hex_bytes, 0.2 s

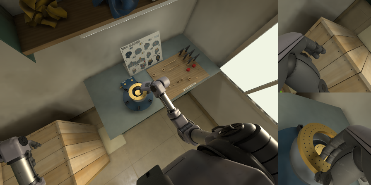R 49 781 302, 2 100 0, -97 2 23, 22, tips 15 29 124, 22 67 126, 5 66 126, -12 43 56, -28 40 50. L -577 651 -118, 10 81 -57, 56 -52 -65, 96, tips 15 12 123, 26 -105 124, 5 -106 125, -16 -106 122, -40 -102 103. Base. Camera 943, 0 93 36, 100 0 0

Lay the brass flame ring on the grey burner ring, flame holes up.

8067FA83D7D07F3800EBA800800800800800800800800800800800800800800800800800800800800800000800800800800800800800800800800800800800800800800800800
